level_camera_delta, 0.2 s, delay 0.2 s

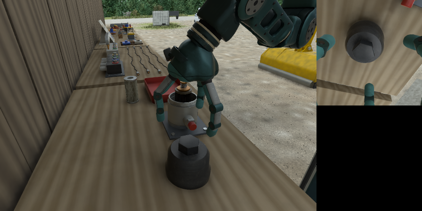R 66 214 354, -1 100 -1, 100 1 0, 114, tips 0 -65 153, 56 33 152, -56 33 153. Base. Camera 364, -1 47 88, 100 3 0

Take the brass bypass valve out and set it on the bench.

R504458591500521500501t500499500i500500500m500500500 B500500500
